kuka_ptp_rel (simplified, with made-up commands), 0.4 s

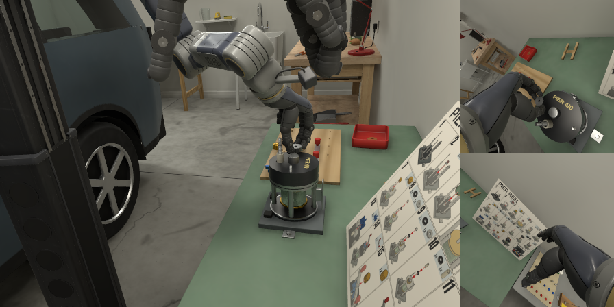R joints 93 49 -53 121 60 -100 1, 369 -394 1247, 0 0 -100, 100 0 0, 96, tips 15 -12 123, 21 106 124, 4 106 125, -13 107 122, -28 104 102. L joints -7 29 -54 76 -13 -103 103, 449 23 995, 0 0 -100, -66 -75 0, 17, tips 15 -29 124, 23 -62 125, 7 -61 125, -9 -41 62, -21 -39 56. Torso joints 818. Base. Camera 387 -644 1288, -11 90 -42, 99 8 -8

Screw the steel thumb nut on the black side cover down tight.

R: PTP_REL {A1 -0.01, A2 -0.01, A3 -0.01, A4 -0.26, A5 -0.02, A6 0.11, A7 -0.19}
L: PTP_REL {A1 29.88, A2 -13.04, A3 -13.90, A4 15.20, A5 0.66, A6 29.28, A7 -51.31}
L: GRIP(2.0)
L: SET_thumb({thumb_x -0.2, thumb_y -3.8, thumb_z -0.8})
L: SET_index({index_x 0.0, index_y 2.5, index_z -1.5})
L: SET_middle({middle_x -0.5, middle_y 1.8, middle_z -0.8})
L: SET_ring({ring_x -0.9, ring_y 0.1, ring_z -2.2})
L: SET_little({little_x -1.0, little_y -1.1, little_z -2.4})
